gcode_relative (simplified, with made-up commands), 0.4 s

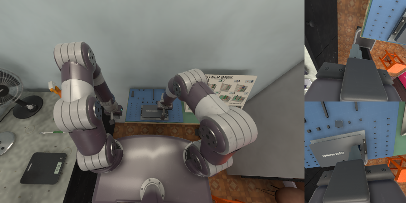R 399 -67 952, 23 0 -97, 0 -100 0, 0. L 314 240 985, 0 0 -100, 1 -100 0, 0. Base. Camera 9 3 1725, 50 1 -86, 3 -100 0

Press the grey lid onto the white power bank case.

T1 G91 G1 X-3.8 Y39.8 Z0.3 A-0.3 B8.4 C-0.2 S0.4
T2 G91 G1 X0.4 Y0.6 Z-0.3
